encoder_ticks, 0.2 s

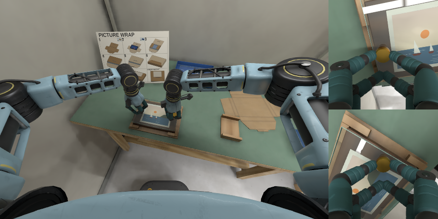R joints 92 20 -109 94 91 -72 -125, 450 -36 66, 0 0 -100, -95 -32 0, 17, tips 18 -16 130, 19 17 131, -19 5 126, -19 -5 126. L joints 82 37 -96 96 83 -80 126, 481 137 66, -1 0 -100, -39 -92 0, 17, tips 18 16 130, 19 -17 131, -19 -5 126, -19 5 126. Torso joints 772. Base. Head 0 55. Camera 127 0 581, 57 0 -82, 0 -100 0
3099,2276,809,3117,3083,1230,623,17,18,-16,130,19,17,131,-19,5,126,-19,-5,126,2983,2473,954,3138,2990,1141,3484,17,18,16,130,19,-17,131,-19,-5,126,-19,5,126,772,0,0,2048,2049,2674

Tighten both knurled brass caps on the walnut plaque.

3103,2265,803,3081,3099,1237,1017,1,19,14,111,19,-29,96,-19,-26,100,-19,26,100,3001,2477,933,3120,3004,1154,3039,1,19,-15,111,19,28,96,-19,26,99,-19,-26,99,772,0,0,2048,2049,2673
